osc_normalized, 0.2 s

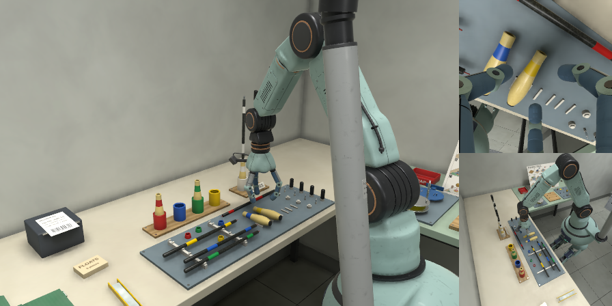R 385 -113 65, -5 0 -100, 0 -100 0, 58, tips 0 -37 147, 32 19 147, -32 18 147. Base. Camera -343 762 603, 67 -67 -33, -71 -71 1

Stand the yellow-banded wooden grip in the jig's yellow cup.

[-0.021, -0.025, -0.065, 0.015, 0.050, 0.003, 0.18, 0.000, 0.000, 0.000, 0.000, 0.000, 0.000, 0.000, 0.000, 0.000, 0.000, 0.000, 0.000]
